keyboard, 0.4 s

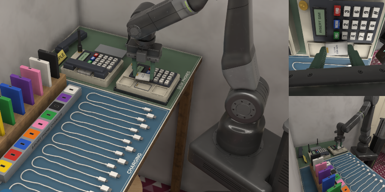R 28 941 1295, 0 100 1, 97 0 -26, 49. Base. Camera 1013, 2 63 78, 100 -3 0

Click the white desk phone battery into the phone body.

> d1 f11 s17 e5 x9
